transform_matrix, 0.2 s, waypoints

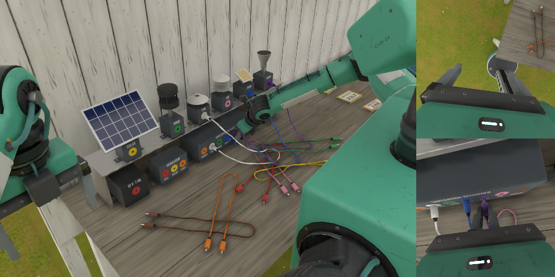R 705 -417 55, 52 -4 -85, -7 -100 0, 13. L 412 389 451, 0 0 -100, 0 -100 0, 110. Base. Camera 18 453 814, 58 -58 -57, -73 -68 -5
right matrix: 0.851 -0.070 0.521 0.705 -0.058 -0.998 -0.039 -0.417 0.523 0.003 -0.853 0.055; gripper: 0.013
left matrix: 1.000 0.001 0.004 0.412 0.001 -1.000 0.004 0.389 0.004 -0.004 -1.000 0.451; gripper: 0.110
base: 0.000 0.000 0.000

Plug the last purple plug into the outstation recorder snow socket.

right matrix: 0.841 -0.071 0.537 0.715 -0.057 -0.997 -0.042 -0.418 0.538 0.005 -0.843 0.057; gripper: 0.000
left matrix: 1.000 0.001 0.004 0.413 0.001 -1.000 0.005 0.389 0.004 -0.005 -1.000 0.453
